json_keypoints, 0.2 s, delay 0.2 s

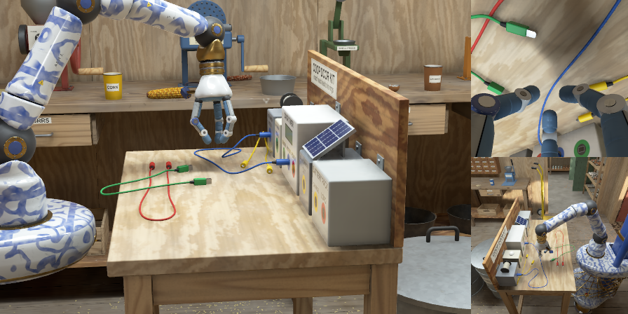R 521 120 83, 2 -22 -98, 98 22 -3, 25, tips 0 -21 147, 18 11 146, -17 10 146. Base. Camera 305 -1695 474, 14 96 -23, 99 -15 -1
{"arm": {"points": [518.6, 146.6, 199.8, 499.1, 115.3, 83.4, 543.5, 125.3, 82.2], "thumb": [0.0, -21.0, 146.7], "index": [18.0, 10.6, 146.3], "middle": [-17.5, 10.3, 146.2]}, "base": [0.0, 0.0, 0.000]}

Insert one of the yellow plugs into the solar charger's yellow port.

{"arm": {"points": [595.9, 174.9, 186.9, 565.5, 153.1, 70.5, 610.3, 142.9, 69.8], "thumb": [0.0, -21.2, 146.7], "index": [18.3, 10.9, 146.5], "middle": [-18.0, 10.8, 146.5]}}
